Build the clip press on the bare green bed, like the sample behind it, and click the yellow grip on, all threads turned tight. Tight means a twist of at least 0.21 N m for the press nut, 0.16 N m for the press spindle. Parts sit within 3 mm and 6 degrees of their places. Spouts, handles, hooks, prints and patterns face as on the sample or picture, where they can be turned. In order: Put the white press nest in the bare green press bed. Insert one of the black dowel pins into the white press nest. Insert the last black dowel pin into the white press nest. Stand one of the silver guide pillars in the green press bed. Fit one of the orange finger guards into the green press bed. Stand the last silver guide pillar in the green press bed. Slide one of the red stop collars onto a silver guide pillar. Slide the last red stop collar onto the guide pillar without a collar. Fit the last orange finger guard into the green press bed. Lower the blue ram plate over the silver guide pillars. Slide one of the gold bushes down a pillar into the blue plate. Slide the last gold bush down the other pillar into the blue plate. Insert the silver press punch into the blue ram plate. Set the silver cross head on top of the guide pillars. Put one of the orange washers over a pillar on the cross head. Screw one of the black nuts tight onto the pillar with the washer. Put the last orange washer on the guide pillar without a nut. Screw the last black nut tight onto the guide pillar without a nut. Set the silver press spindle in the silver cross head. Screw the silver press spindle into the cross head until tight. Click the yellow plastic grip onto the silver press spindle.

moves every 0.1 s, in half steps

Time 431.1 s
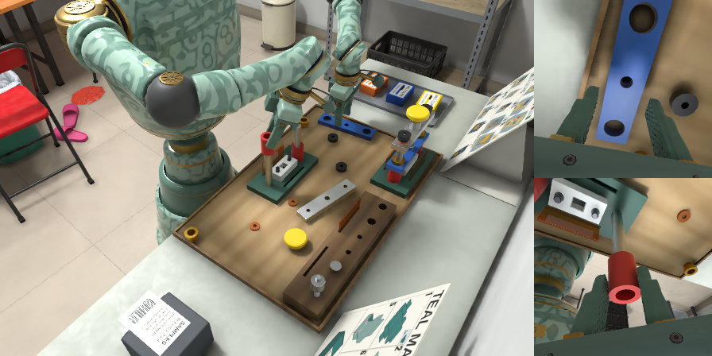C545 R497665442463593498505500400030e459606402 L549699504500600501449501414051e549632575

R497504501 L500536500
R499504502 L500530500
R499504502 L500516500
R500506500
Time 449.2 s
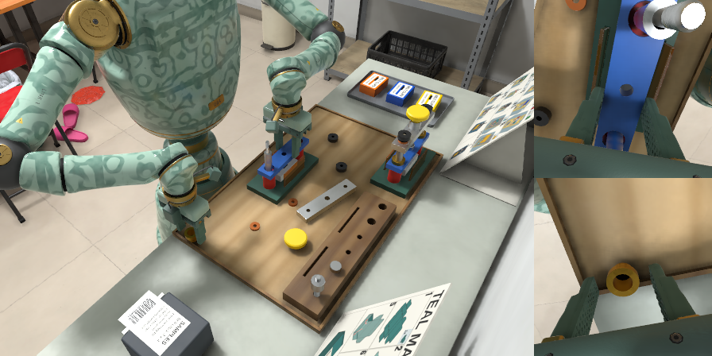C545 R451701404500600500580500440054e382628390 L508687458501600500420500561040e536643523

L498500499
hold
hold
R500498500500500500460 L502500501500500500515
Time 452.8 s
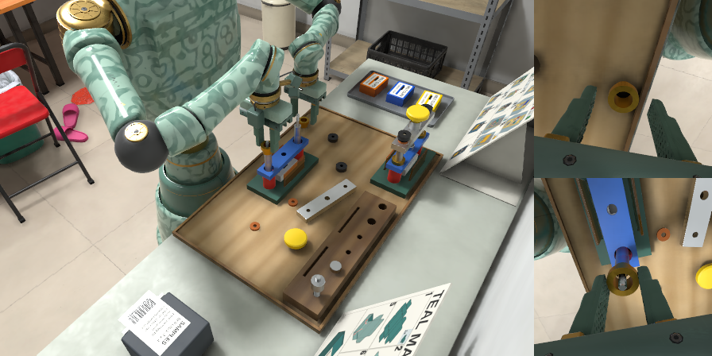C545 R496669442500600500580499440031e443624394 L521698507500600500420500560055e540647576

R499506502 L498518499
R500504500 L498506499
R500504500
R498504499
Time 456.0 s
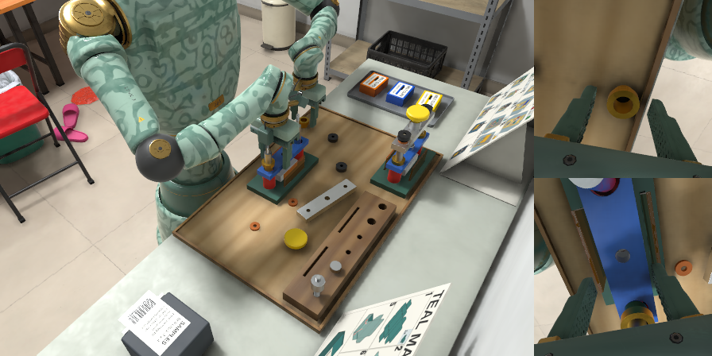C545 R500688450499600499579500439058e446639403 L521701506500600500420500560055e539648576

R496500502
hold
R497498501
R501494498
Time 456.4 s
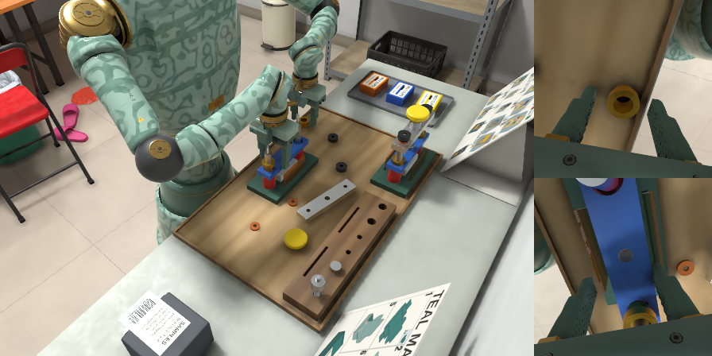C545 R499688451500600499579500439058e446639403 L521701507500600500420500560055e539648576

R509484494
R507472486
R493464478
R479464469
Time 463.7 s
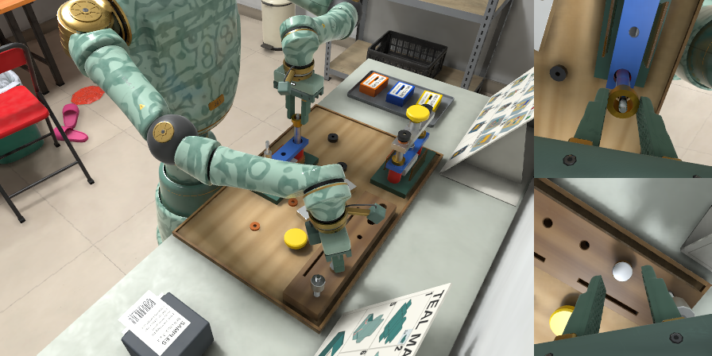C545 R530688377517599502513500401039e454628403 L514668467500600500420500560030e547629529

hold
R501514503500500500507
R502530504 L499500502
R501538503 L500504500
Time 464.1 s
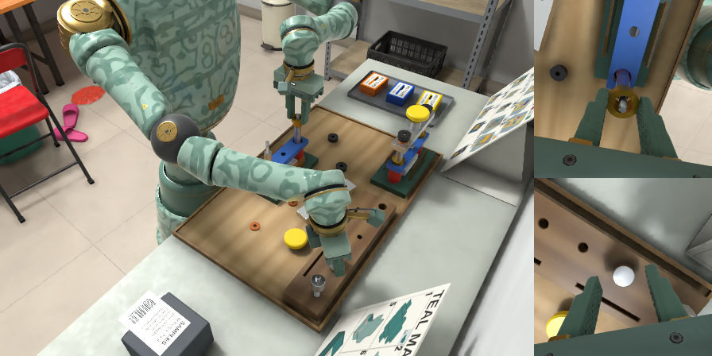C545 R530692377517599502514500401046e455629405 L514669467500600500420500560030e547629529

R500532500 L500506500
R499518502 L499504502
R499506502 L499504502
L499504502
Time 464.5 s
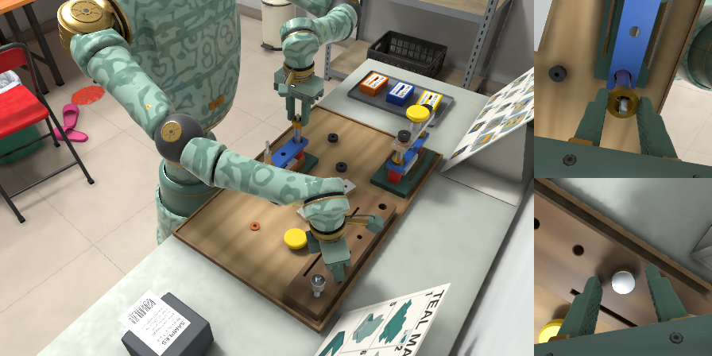C545 R530696377517599502514500401046e456630406 L515670467500600500420500560030e547630530

L500504500
hold
hold
L499500502
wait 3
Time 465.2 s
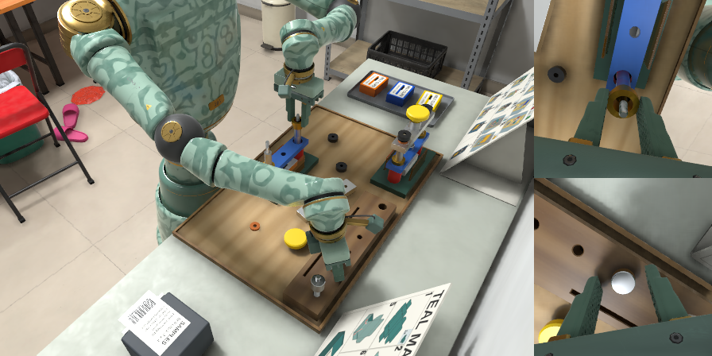C545 R530696377517599502514500401046e456630406 L515671467500600500420500560030e547631530

L500520500
L503540499
L503550502
L504546501
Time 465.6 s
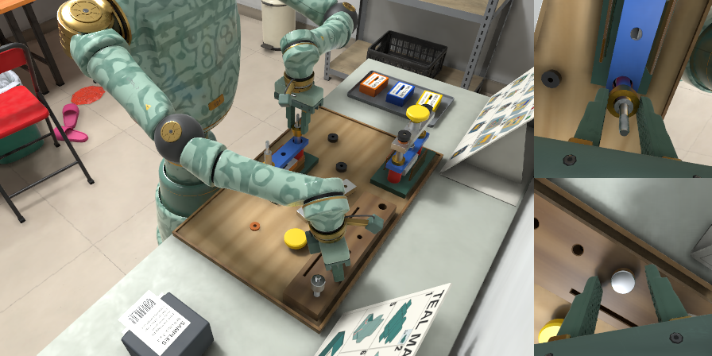C545 R530696377517599502513500401046e456630406 L515677467500600501420499560030e545636531

L504534501e486534510
L504516501498500499500
L504504501
L506500499
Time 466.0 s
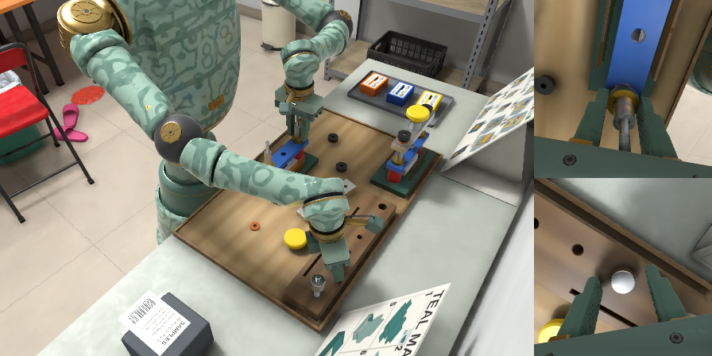C545 R530696377517599502513500401046e456631406 L515682467499600500420499560030e543641533

hold
L506500502
hold
L503500502
hold
L502500501
hold
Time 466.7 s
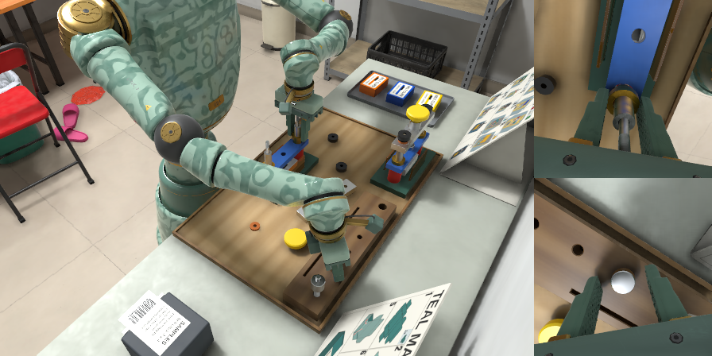C545 R530696377517599502513500401046e456631406 L515682467500600500420500560030e543641533

L501500498
hold
L503500499
L503508499
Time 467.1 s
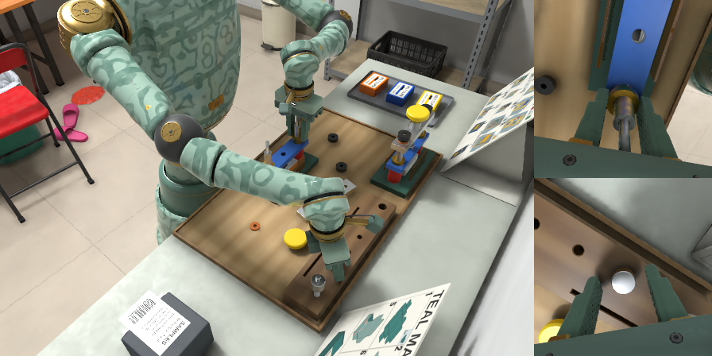C545 R530696377517599502514500401046e456631406 L515682467500600500420500560030e543641532

L504516501
L503522502
L503526502
L503528502
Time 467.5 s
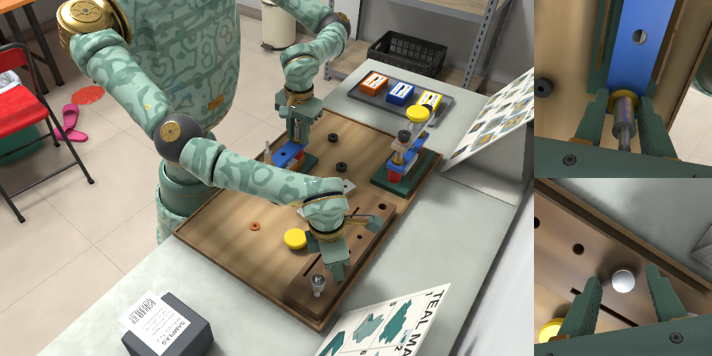C545 R530696377517599502513500401046e456630406 L515685467500600500420500560030e542643533

L503526502
L503522502
L503518502
L503510502
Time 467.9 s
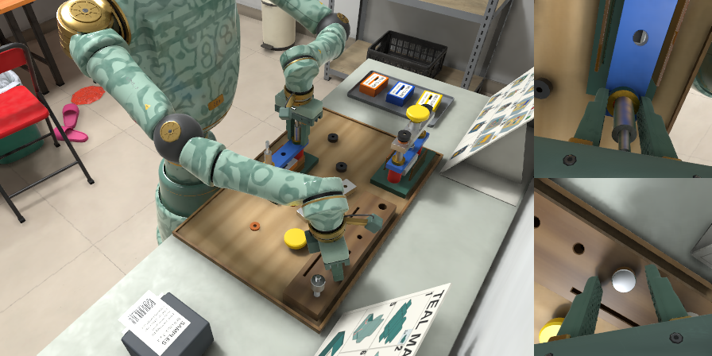C545 R530696378517599502513500401046e456630406 L515686467500600500420500560030e541644533

L503502502
L503500502
hold
hold
hold
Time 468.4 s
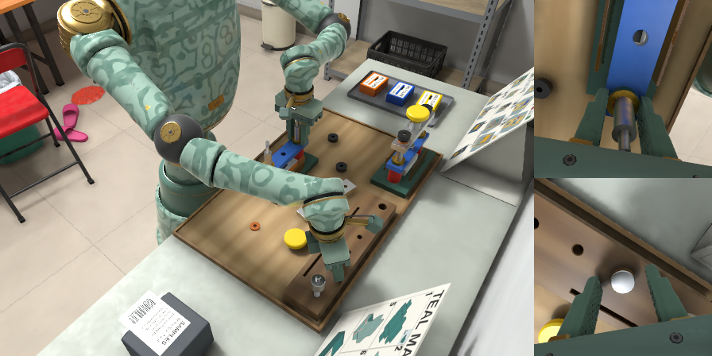C545 R530696377517599502513500401046e456631406 L515686467500600500420500560030e542643533

R500498500500500500460 L503500499500500500510
R500498500500500500460 L502500501500500500509
R500500500500500500469
hold
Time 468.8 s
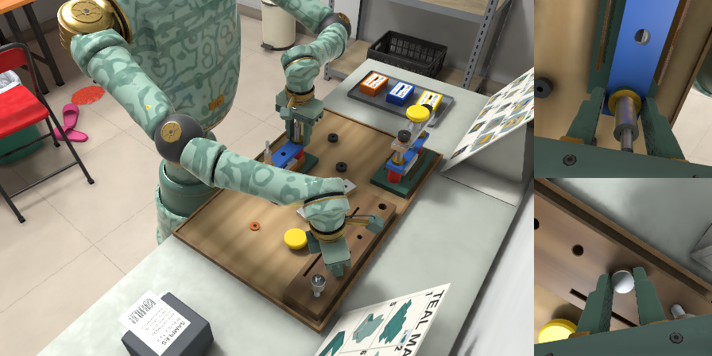C545 R530696377517599502514500401022e456630406 L515686467500600500420500560039e542643533

hold
L500500500
R499496502 L503498502
R499480502 L519492518500504500500e507500519
R499462502 L538484530500508500500e514494536
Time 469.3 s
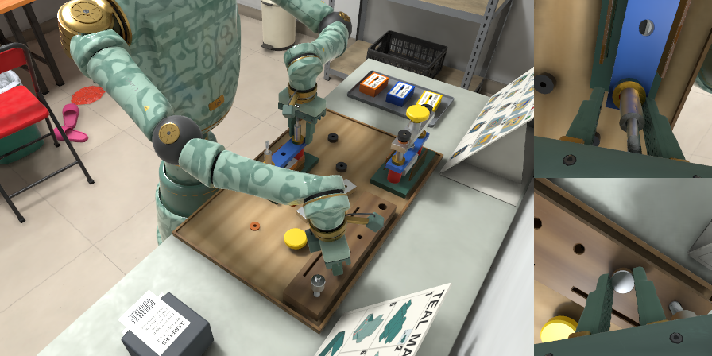C545 R530694377517599502514500401022e455630406 L517685468500600500421500561039e542643535

R499452504 L562478519500512500500e516486530
R498452511 L579472493501516498500e513482509
R489460531 L579476454501516498500
R481468557500498500500 L571482422500516500500
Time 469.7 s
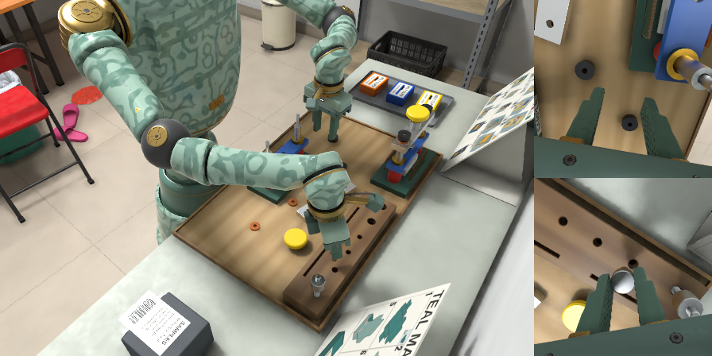C545 R529684382517599501513499401022e451629401 L533680465499600500428499570039e545640536

R473472580500496500500 L558490406500518500500
R467474596502496501500 L547496404499516497500
R466476605502496501500 L533508421499514497500
R465478607502496501500 L522514442498510496500
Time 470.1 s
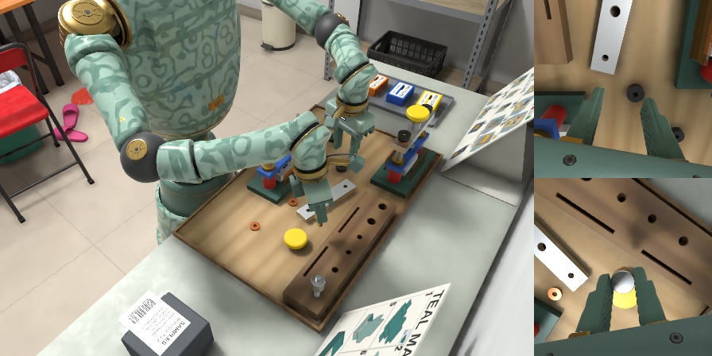C545 R523678402518598501516498401022e442633397 L543680447499600502437498577039e539637519

R467480608503496502500 L509510468497506498500
R467482608503496502500
R467484608502496501500 L498500499
R467486608
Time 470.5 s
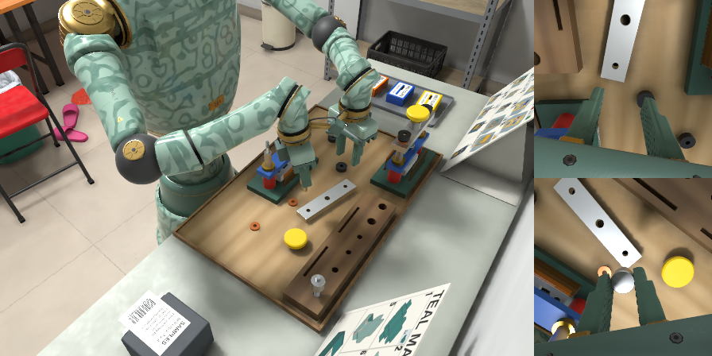C545 R516675424517598502518499402022e440633396 L544681444500600500438500578039e536637515

R467486608502496501500
R468488606502496501500
R466490605502496501500
R468494599
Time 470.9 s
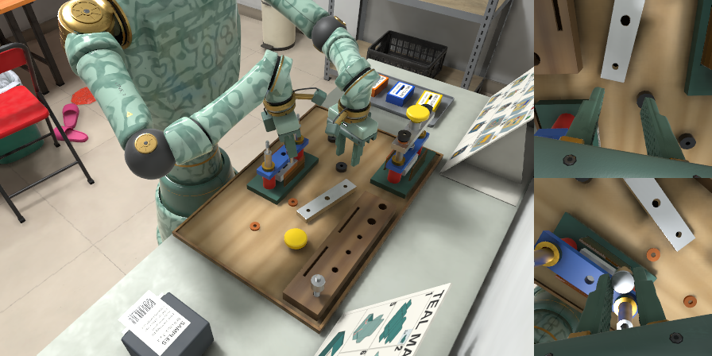C545 R509673445517598503521499402022e444632398 L544681444500600500438500578039e536637515

R477500578502498501500
R483506554500498500500
R491506528
hold
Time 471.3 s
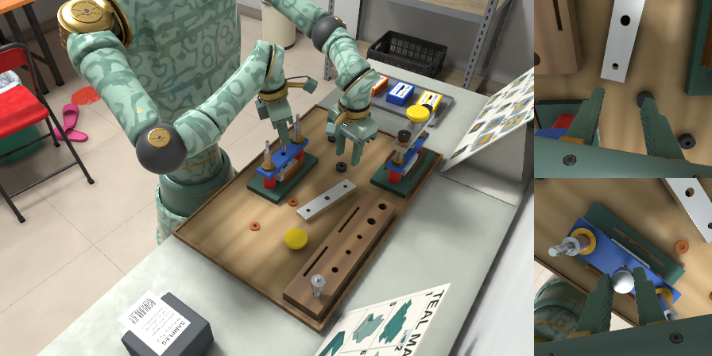C545 R506674455517598503522499402022e448632401 L543681444500600500438500578039e536637515

hold
R499498502
R499500502
R497510501
R496518499501500498500e488524504
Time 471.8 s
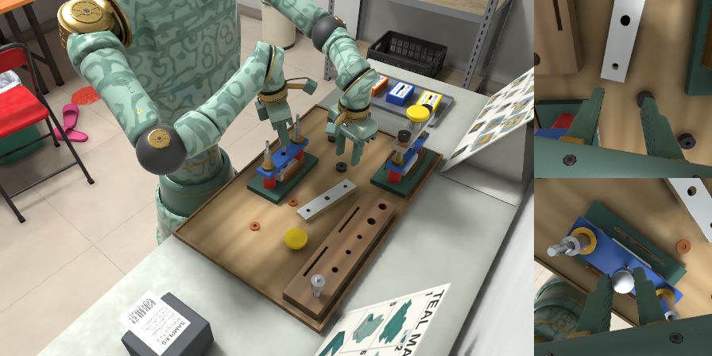C545 R506675455517599503522499402022e448632401 L543681444500600500438500578039e536637516

R496518499
R497512501
R499508502
R500508500
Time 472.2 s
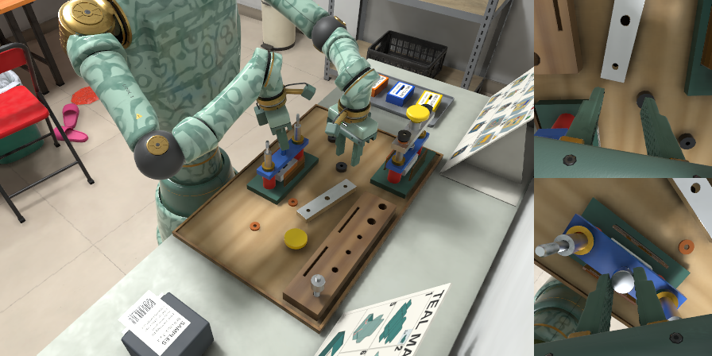C545 R505678455518598503522499402022e446636401 L543681444500600500438500578039e536637516

R500514500
R499522502
R499526502
R497524501
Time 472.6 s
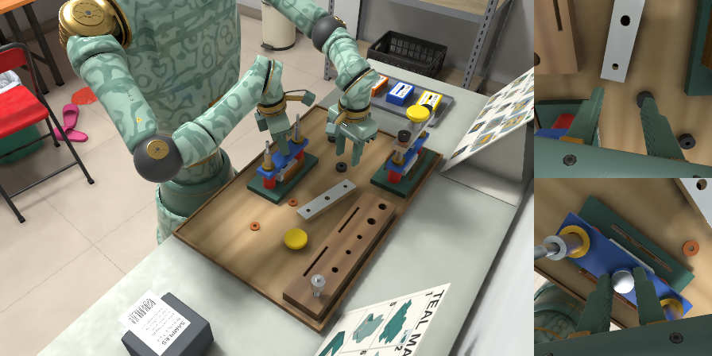C545 R505682455518598504522500402022e445639402 L543681444500600500438500578039e536637515

R500518500
R500510500
hold
hold
R499500502500500500519 L500500500500500500521
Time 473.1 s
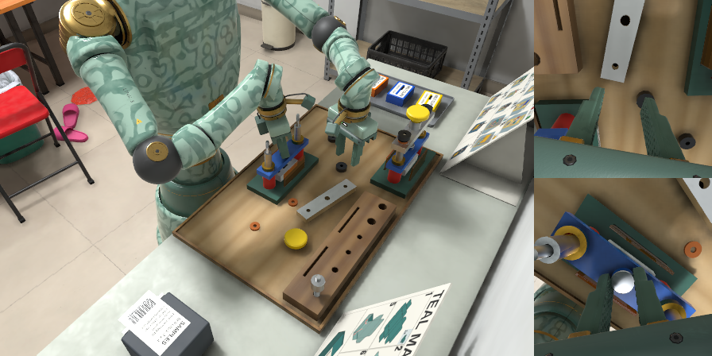C545 R505684455518598503522499402022e444640403 L543681444500600500438500578039e536637516

hold
hold
R500496500500498500500
R500482500499490502500
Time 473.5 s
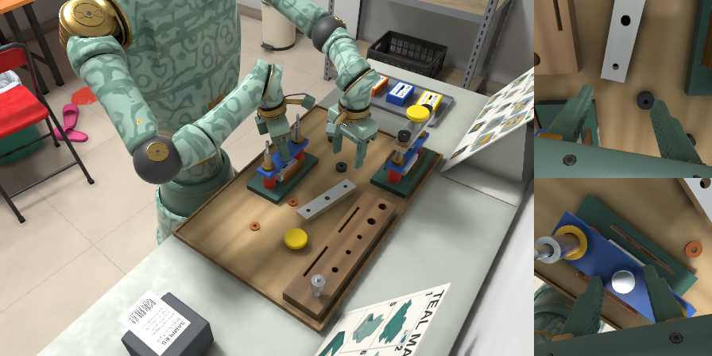C545 R505684455518598504522500402041e444640403 L544681444500600500438500578060e536637515

R499466502498482503500
R497450501499472504500
R496438495499464504500
R495434489498462503500e512458486
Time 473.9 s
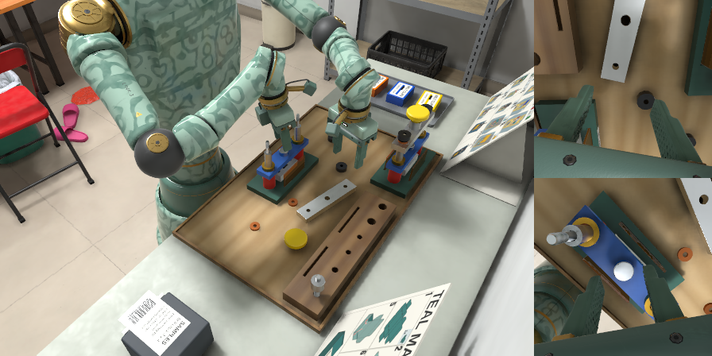C545 R505675455514599506541500409041e447633400 L544681444500600500438500578060e536637515

R494436487497460505500e509460487
R493440478497460505500e503460485
R492442468497460505500
R489456455497462505500
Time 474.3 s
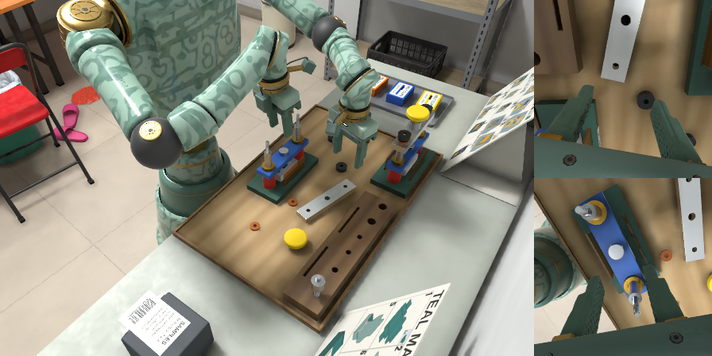C545 R504662450509599507565499424041e448625397 L544681444500600500438500578060e536637515

R489472445498462503500
R486494438498460503500 L494496494
R486510438495460504500 L488498485
R485524440495462504500e468528493 L479514474
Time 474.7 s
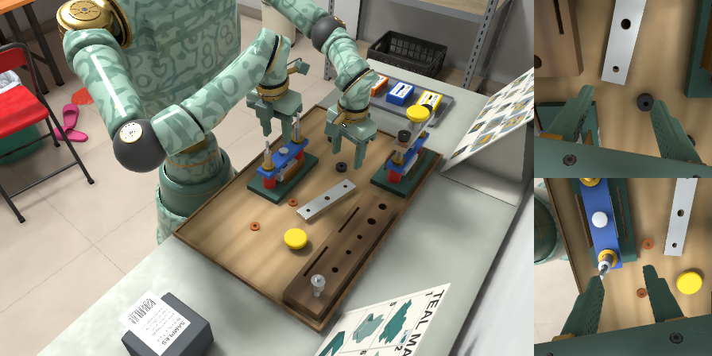C545 R501659437505600507584500446041e441624393 L543681443500600500438500578060e535637514

R487532443493462503500 L473534465
R489538445494460501500 L469550460
R489540447494460501500 L468558462
R488542449494460501500 L475554469
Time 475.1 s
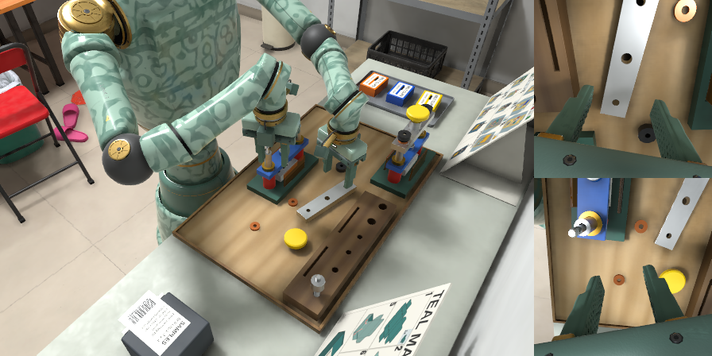C545 R499667425501600505596500473041e435631393 L536691435500600501438499578060e528638507

R489544452494460501500 L486540481
R491548456494460501500e477548513 L493522493
R493548460493464500500
R496542471496470499500 L500500500
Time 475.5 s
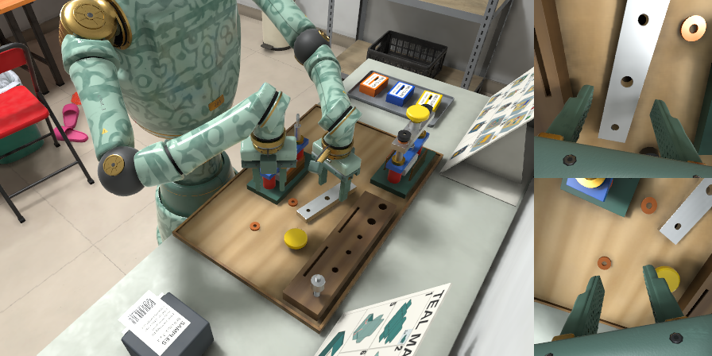C545 R497677416499600501600501501041e430640395 L535697433500600500438500578060e524640504

R496532481496476499500
R497518491
R499504497498496499500
hold
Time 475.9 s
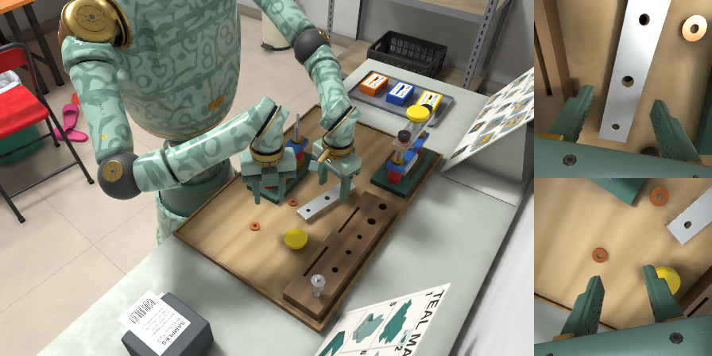C545 R496682413500600500599500512041e428644397 L535697432500600500438500578060e524640504

hold
R499500502 L497516501
L496530502
L498536503
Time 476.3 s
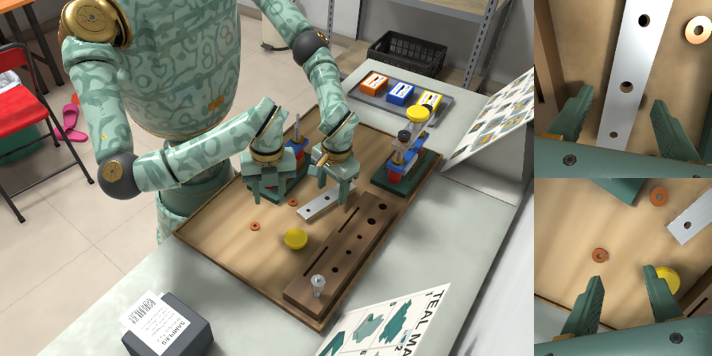C545 R496682413500600499599500512041e428644397 L534701433500600500438500578060e523641504

L501530503
L500518500
hold
hold
hold
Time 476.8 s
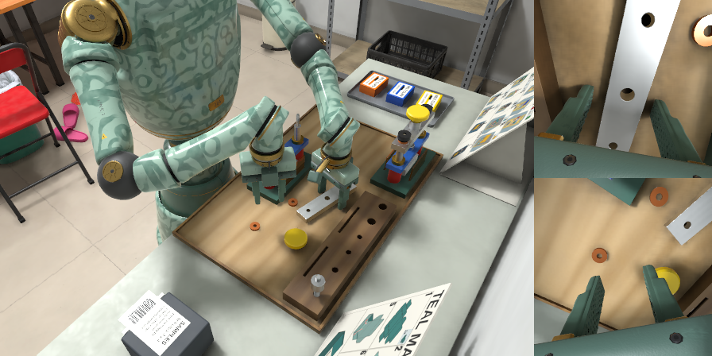C545 R496682413500600499599500512041e428644397 L534704433500600500438500578060e522642504

hold
L499500502502500501460
L499500502502500501460
L497498501500500500460
L497498501498500499490
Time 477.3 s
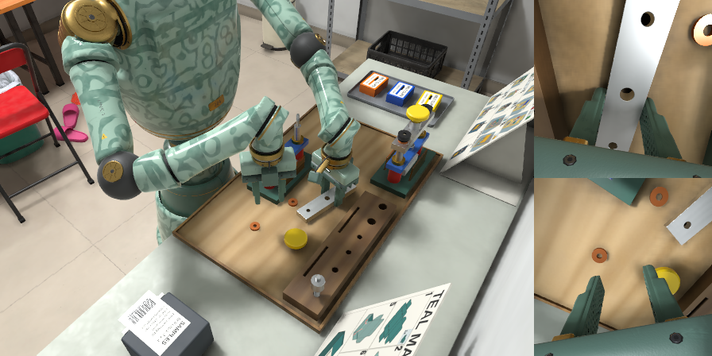C545 R496682413500600499599500512041e428644397 L534704433500600501438499578036e522641503

L499498502500500500490
L500498500500500500490
L500494500
L499478502500498500500
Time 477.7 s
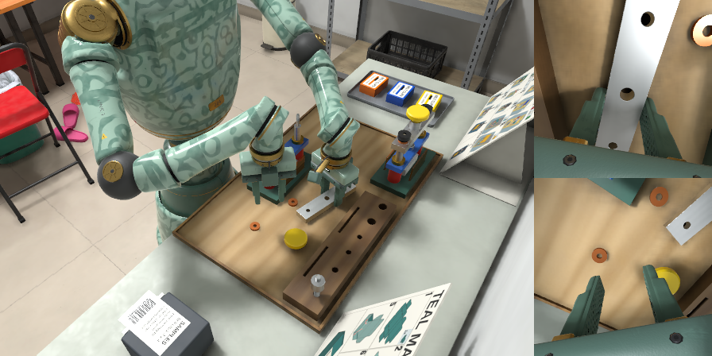C545 R496682413500600499599500512041e428644397 L534704433500600501438500578036e522642503

L499454504500496500500
L496428514500492500500
L491408528500486500500
L482400541500482500500
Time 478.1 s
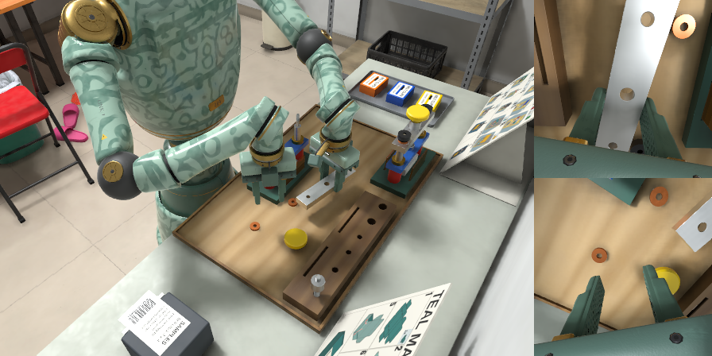C545 R496682413500600500599500512041e428644397 L533691436500600500433500574036e527641508

L477400549500482500500
L469406557502482501500
L463410559502482501500
L455416564502484501500
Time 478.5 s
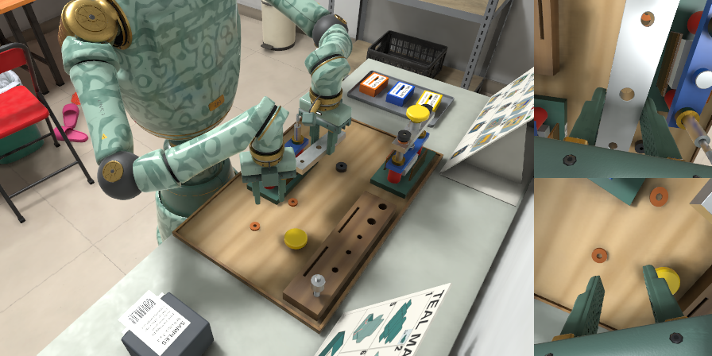C545 R496682413500600500599500512041e428644397 L528673445501600500425501566036e538634516

L447422565503486502500
L437430566
L429442563e527442518
L422464559e513464509
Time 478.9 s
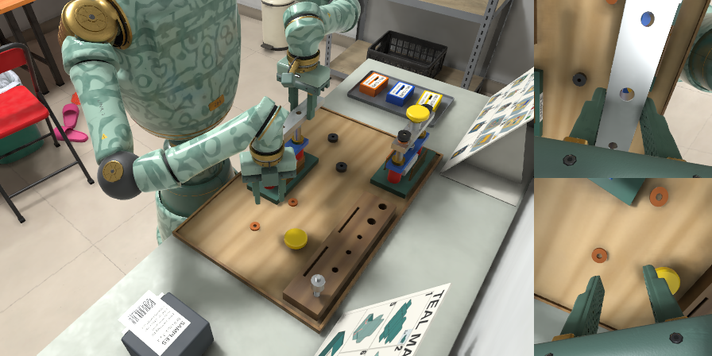C545 R496682413500600500599500512041e428644397 L515657460501600500420501560036e547621521

L426490549
L446518531
L471536514
L487528506
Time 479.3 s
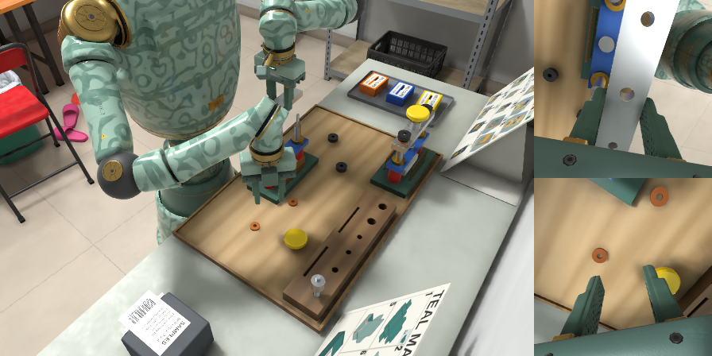C545 R496682413500600499599500512041e428644397 L504658467500600501420500560036e546621522

hold
L497498501
hold
L501498498
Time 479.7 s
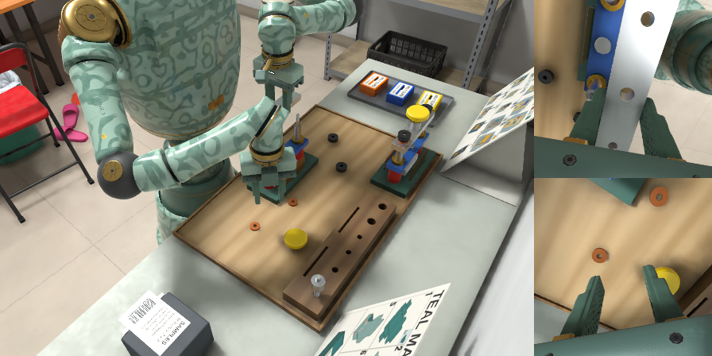C545 R496682413500600499599500512041e428644397 L503661467500600501420500560036e546622522

L511498481499500502500
L518500462
L519508457e483522482
L516514462497500501500e483528486
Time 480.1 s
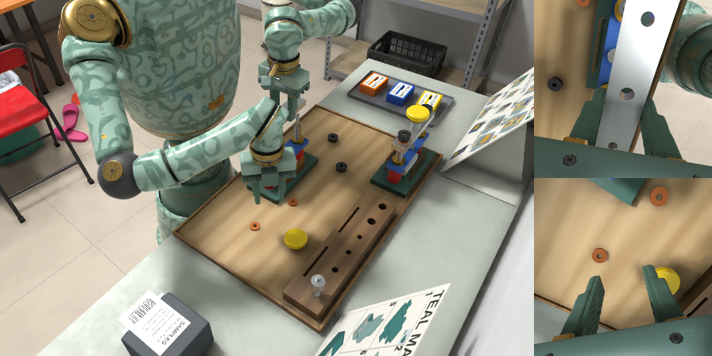C545 R496682413500600499599500512041e428644397 L506662461499600501420499560036e544624519

L510510478
L503504492
L500502500
L499502502
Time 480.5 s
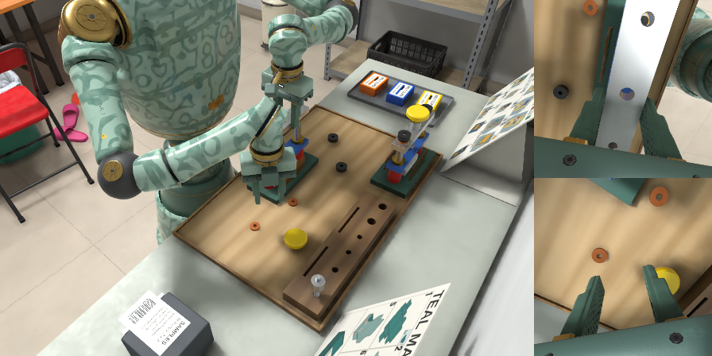C545 R496682413500600499599500512041e428644397 L507664458499600500420499560036e543627518

L499504502
L499508502
L499518502
L500526500
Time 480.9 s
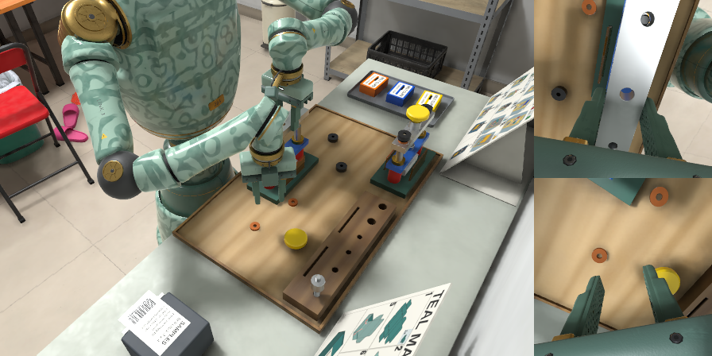C545 R496682413500600499599500512041e428644397 L507666458499600500420499560036e542629519

L500532500
L497532501
L497522501
L499510502
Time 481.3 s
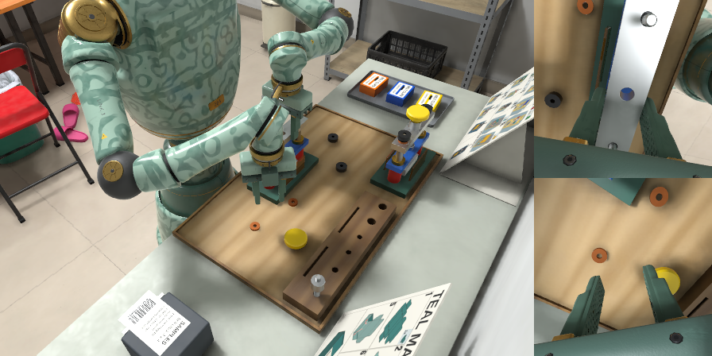C545 R496682413500600499599500512041e428644397 L507673458499600500420499560036e540634520

hold
hold
L500502500500500500515
R501498503500498500500 L502502501
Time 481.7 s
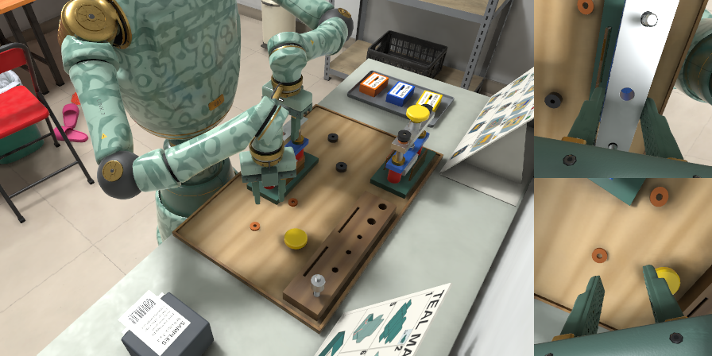C545 R496682413500600499599500512041e428644397 L507673458499600500420500560050e540634520

R508494510500492500500
R516492520500484500500 L500496500500498500500
R524506533500476500500 L501482503500492500500
R531522544500468500500 L504466508500484500500e514472500
